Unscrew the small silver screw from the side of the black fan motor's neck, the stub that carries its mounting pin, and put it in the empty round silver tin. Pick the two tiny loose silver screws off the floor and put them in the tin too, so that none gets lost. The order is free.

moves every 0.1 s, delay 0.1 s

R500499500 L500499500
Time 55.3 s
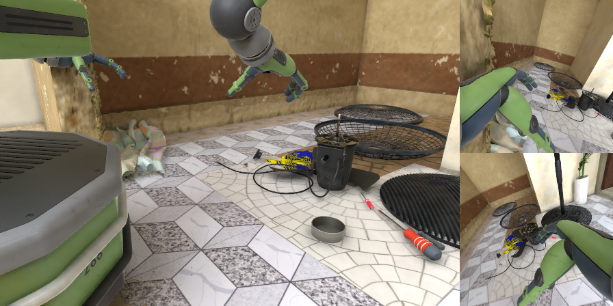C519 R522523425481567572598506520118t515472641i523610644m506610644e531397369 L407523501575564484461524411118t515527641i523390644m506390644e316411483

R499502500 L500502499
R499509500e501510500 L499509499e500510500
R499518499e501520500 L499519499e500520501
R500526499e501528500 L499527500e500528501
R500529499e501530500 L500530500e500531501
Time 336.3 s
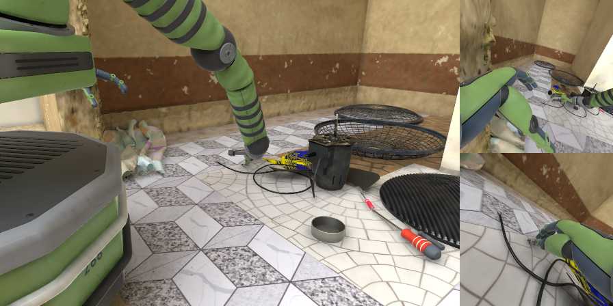C519 R525614529505593536499464593018t527587631i523616642m506623644e495499432 L408535501575564484461524411118t515527641i523390644m506390644e315423483

R500493499500501500500
R499491499501504501500
R496490498501508501500e515483499
R492491498501514502500e516481499
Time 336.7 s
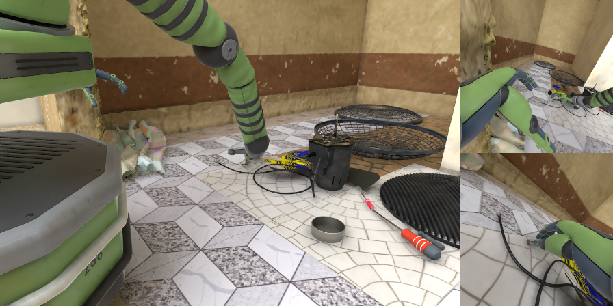C519 R526613529506593536500464593018t527587631i523616642m506623644e497496433 L407535501575564484461524411118t515527641i523390644m506390644e315423483

R488492499501519503500
R485495499501523504500
R485496499501525504500
R486498499500526504500
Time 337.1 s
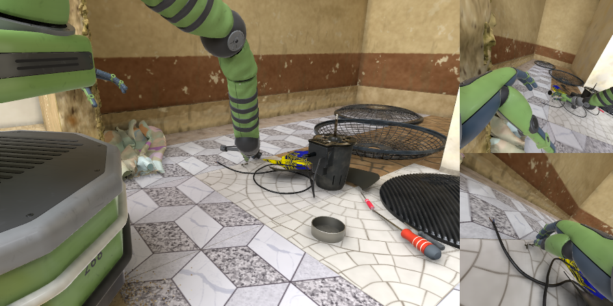C519 R523610529509593536517463591018t527587631i523616642m506623644e501490433 L407535501575564484461524411118t515527641i523390644m506390644e315423483

R487498498500525504500
R489499498500521503500
R492499498500516502500
hold
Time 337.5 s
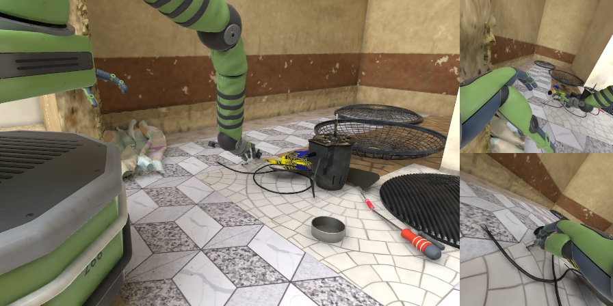C519 R519610528514593534542464583018t527587631i523616642m506623644e498487437 L408535501575564484461524411118t515527641i523390644m506390644e315423483

hold
hold
hold
hold
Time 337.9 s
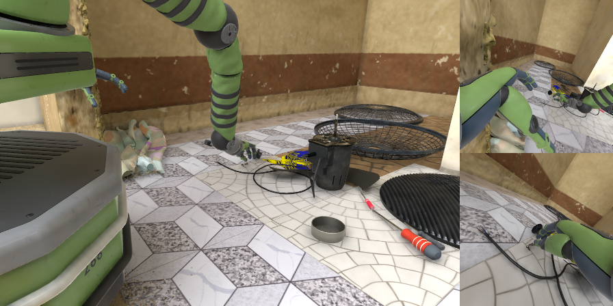C519 R518610528516593533549464580018t527587631i523616642m506623644e497487439 L408535501575564484461524411118t515527641i523390644m506390644e315423483

R501498498499498500500
R502498497497496499500
R504497494494491497500
R506496491491487496500
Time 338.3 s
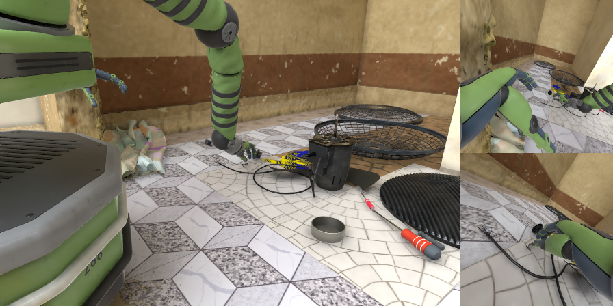C519 R518610527515594531547465581018t527587631i523616642m506623644e497486439 L407535501575564484461524411118t515527641i523390644m506390644e315423483

R508495488488483495500
R509495486486482495500
R509496486486481494500
R509496487487482494500
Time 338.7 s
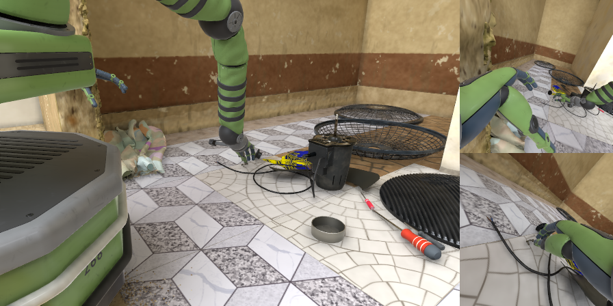C519 R520609523516596523531474591018t527587631i523616642m506623644e500481439 L407535501575564484461524411118t515527641i523390644m506390644e315423483

R508497489489485496500
R506498491492489497500
R503502495
R501505498
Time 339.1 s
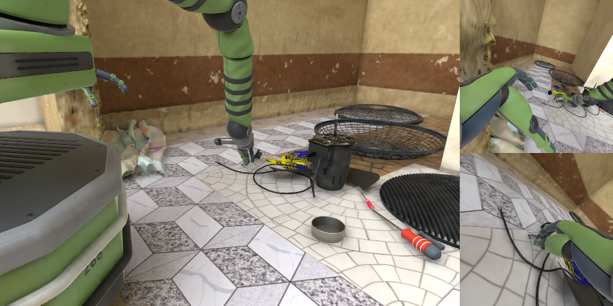C519 R523609520517597514515483598018t527587631i523616642m506623644e502477439 L407535501575564484461524411118t515527641i523390644m506390644e315423483

R500506501
R500506502
R500503504
R500502504
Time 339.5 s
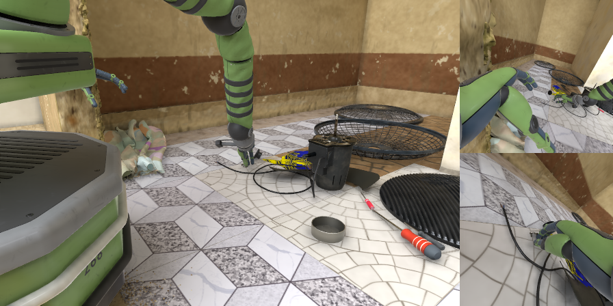C519 R523611520518598513513484598018t527587631i523616642m506623644e501479438 L408535501575564484461524411118t515527641i523390644m506390644e315423483

R501499506
R501499506
R501499506
R501499506
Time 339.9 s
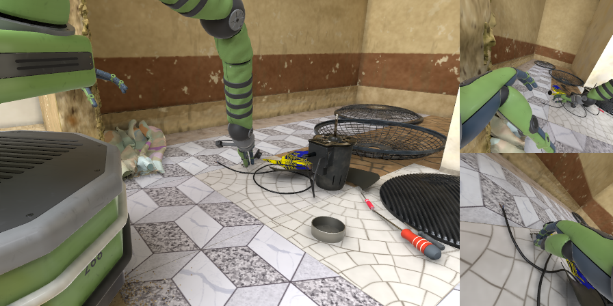C519 R523611521518598513513484598018t527587631i523616642m506623644e500481438 L408535501575564484461524411118t515527641i523390644m506390644e315423483

R500499506
R499499506
R499498506
R499498505
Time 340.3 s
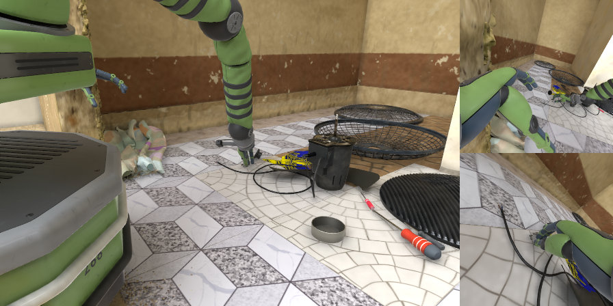C519 R523611523518598513513484598018t527587631i523616642m506623644e499482439 L407535501575564484461524411118t515527641i523390644m506390644e315423483

R500497503
R501497501
R501495500
R501494500
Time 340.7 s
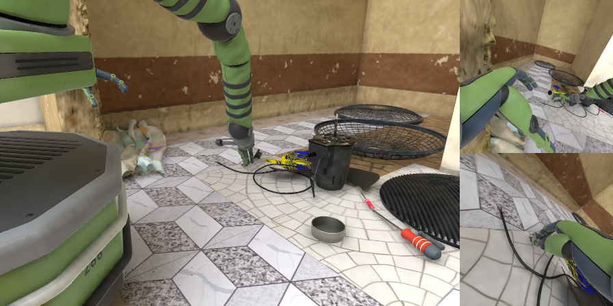C519 R523611524518598513513484598018t527587631i523616642m506623644e499482439 L407535501575564484461524411118t515527641i523390644m506390644e315423483

R500492500501501500500
R498491501502503501500
R496492502504508502500
R493494505506512504500
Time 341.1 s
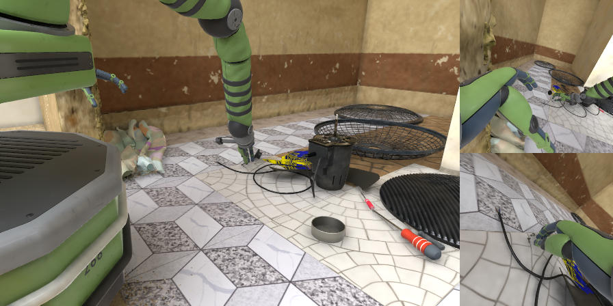C519 R523609524517597514515483597018t527587631i523616642m506623644e499480440 L407535501575564484461524411118t515527641i523390644m506390644e315423483

R491498507509516505500
R489500508510519506500
R488502508511520506500
R487502508511521506500
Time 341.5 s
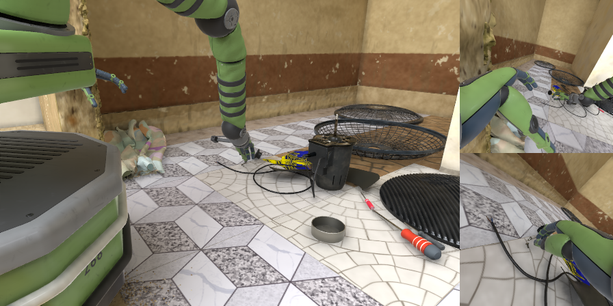C519 R521608527515597519529477593018t527587631i523616642m506623644e497480441 L407535501575564484461524411118t515527641i523390644m506390644e315423483

R487502508511521506500
R487502509512521506500
R488502508511520505500
R489502507510519505500
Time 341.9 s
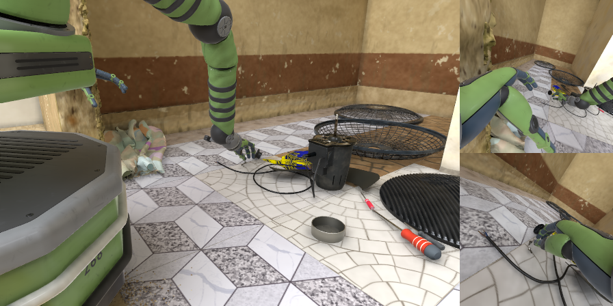C519 R516609530514595528553469579018t527587631i523616642m506623644e493483443 L407535501575564484461524411118t515527641i523390644m506390644e315423483

R491501506508515504500
R493501504506511503500
R496500503504507502500
hold
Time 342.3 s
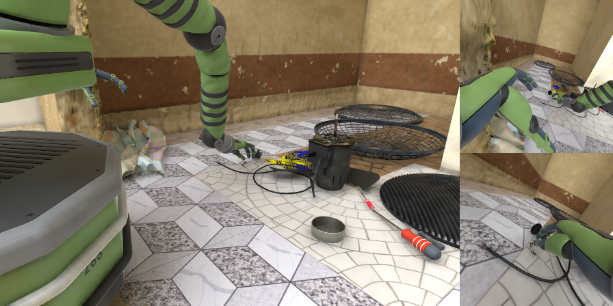C519 R514610532514593534565465568018t527587631i523616642m506623644e490488443 L407535501575564484461524411118t515527641i523390644m506390644e315423483

hold
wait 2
R500500500500499500500
R500502501501498500500
R500505502502497501500
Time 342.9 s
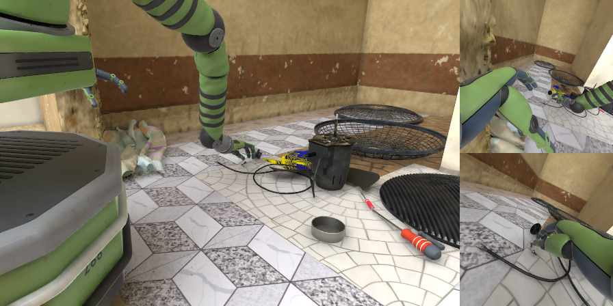C519 R513610533515593535567465565018t527587631i523616642m506623644e489489443 L407535501575564484461524411118t515527641i523390644m506390644e315423483

R500507503502496501500
R500507503502496502500
R500506503502496501500
R500505502
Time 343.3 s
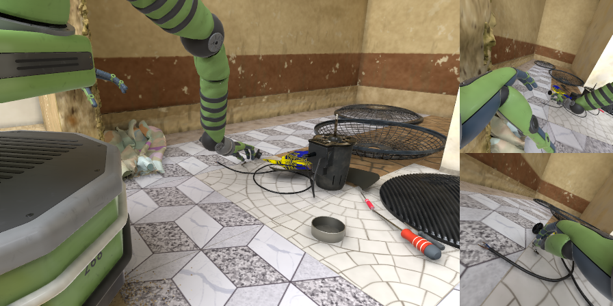C519 R513612534512592537565464567018t527587631i523616642m506623644e489492442 L407535501575564484461524411118t515527641i523390644m506390644e315423483

R500505501
R500505500
R500504500
hold
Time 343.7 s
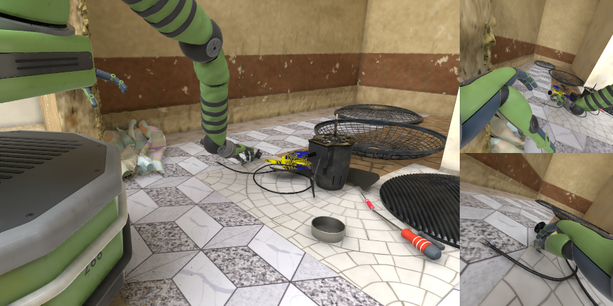C519 R513614534511592538564464568018t527587631i523616642m506623644e488494441 L407535501575564484461524411118t515527641i523390644m506390644e315423483

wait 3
R500499500
hold
hold
R502499500500496500500t500501499
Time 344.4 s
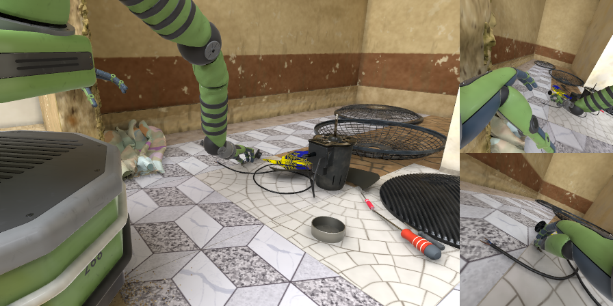C519 R513615534511592538564464568018t527587631i523616642m506623644e487495440 L407535501575564484461524411118t515527641i523390644m506390644e315423483

R503499500500494500500
R504499499500494500500
Rt501501499
Rt501502499
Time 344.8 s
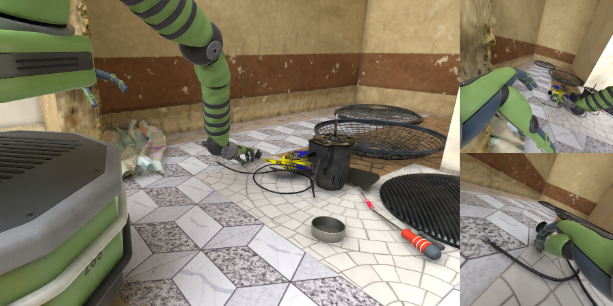C519 R514615534509592539560464571017t527588630i523616642m506623644e488496440 L407535501575564484461524411118t515527641i523390644m506390644e315423483

hold
Rt500501500
Rt500499501
Rt499497502
Rt499496503
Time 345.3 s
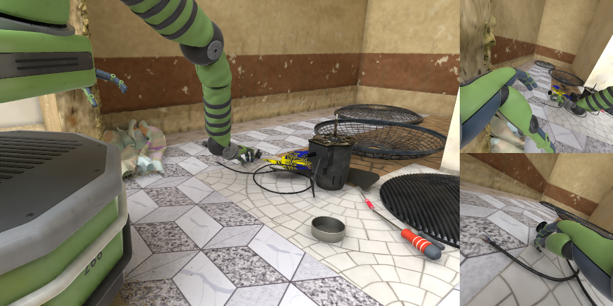C519 R514615534509592539560464572015t528590629i523616642m506623644e488496439 L407535501575564484461524411118t515527641i523390644m506390644e315423483

Rt500498501i500494502
hold
Rt500498501i500495501
Rt499496503i500498500
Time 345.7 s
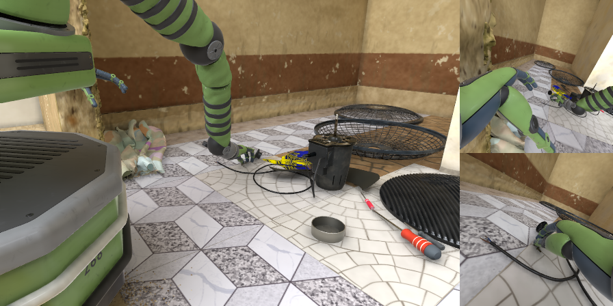C519 R514615534509592539560464572017t527586631i523612644m506623644e488496440 L407535501575564484461524411118t515527641i523390644m506390644e315423483

Rt499498502i500498500
Rt500504498i500498500
Rt501506496i500498500
Ri500498500
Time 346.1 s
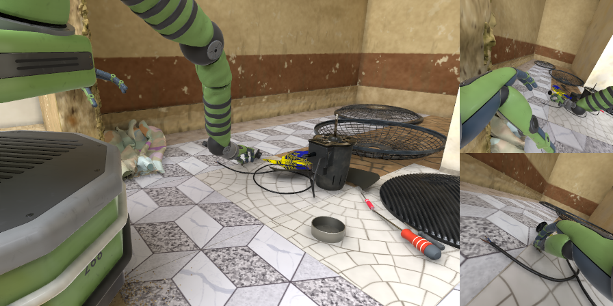C519 R514615534509592539560464571017t527585632i523610644m506623644e488495440 L407535501575564484461524411118t515527641i523390644m506390644e315423483

Rt500499501i500497500
hold
Ri500496500
Rt499496503i500495501
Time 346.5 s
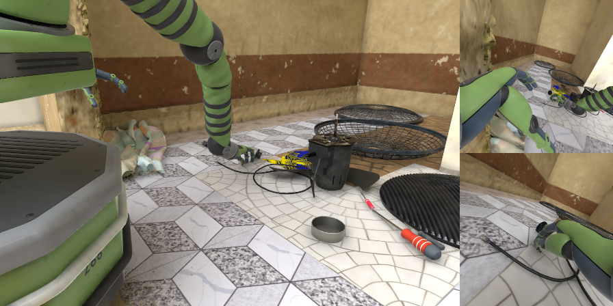C519 R514615534509592539560464571012t527588630i523607644m506623644e489495440 L407535501575564484461524411118t515527641i523390644m506390644e315423483

Ri500495501
Rt499496503i500495501
Rt499496503
Ri500497500
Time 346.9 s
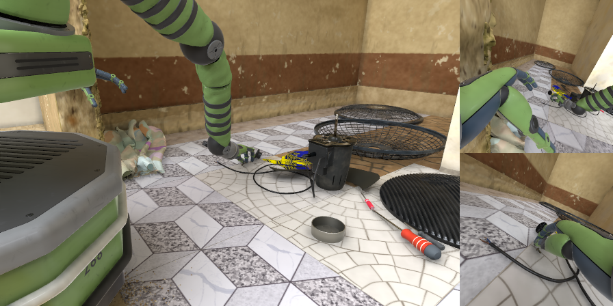C519 R514615534509591539560463571012t527587631i523605644m506623644e489495440 L407535501575564484461524411118t515527641i523390644m506390644e315423483

Ri500498500
Rt499500500i500499500
hold
hold
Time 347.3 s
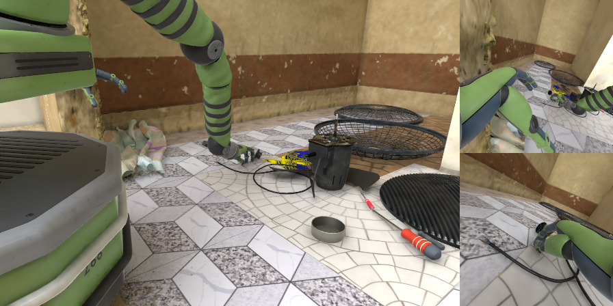C519 R514614534509591540560463571013t527586631i523605644m506623644e489495440 L407535501575564484461524411118t515527641i523390644m506390644e315423483

hold
Rt502505497i500501500
Rt503507495
R500499500t504506495i500500501
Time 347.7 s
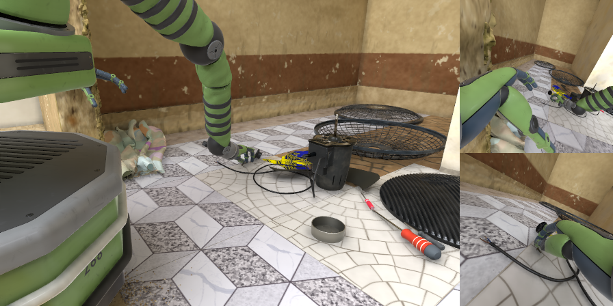C519 R514615534509592539560464571012t526588630i523606644m506623644e489495439 L407535501575564484461524411118t515527641i523390644m506390644e315423483

R500497500t500498501i500498500
R500496500t498494504i499497500
R500496500i499496500
hold
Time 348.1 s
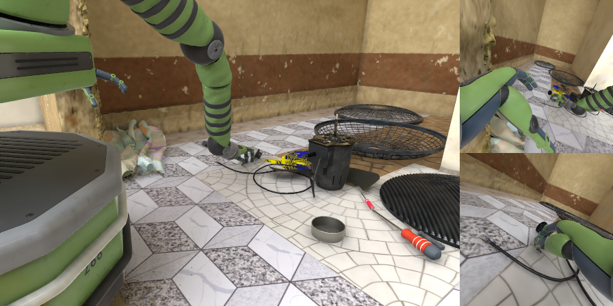C519 R514615534509592539560464571008t529592627i523606644m506623644e489495440 L407535501575564484461524411118t515527641i523390644m506390644e315423483

Ri501500500
Ri501502500
hold
hold
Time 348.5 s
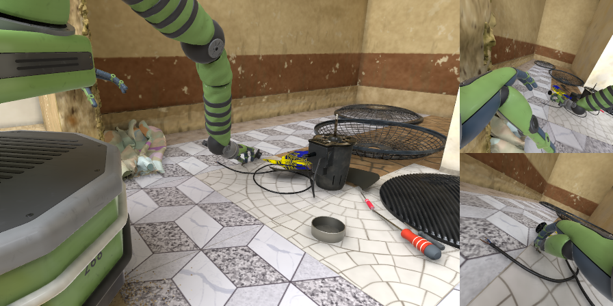C519 R514614534509592539560464571011t527588630i523603644m506623644e489494440 L407535501575564484461524411118t515527641i523390644m506390644e315423483

R500497501497500500500i500501500
R501493502494501499500
R501488503488502499500
R501484504484503499500
R501481506481503499500e487470522
